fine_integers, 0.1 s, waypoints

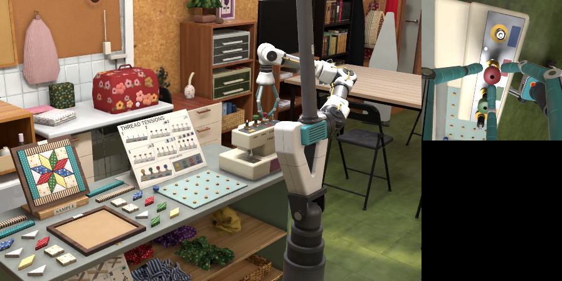R 499 -353 1041, 0 0 -100, -95 33 0, 34, tips 0 -23 199, 20 11 199, -21 12 200. Base. Camera -963 1561 1717, 65 -69 -32, -72 -69 1
49884,-35332,104079,18228,-25578,-15,3382,0,-2315,19930,1988,1148,19940,-2064,1190,19956,0,0,0

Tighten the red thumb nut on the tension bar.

49818,-35313,104020,24221,-19976,-35,3329,0,-2305,19925,1883,1087,19949,-2022,1158,19948,1,-24,-1
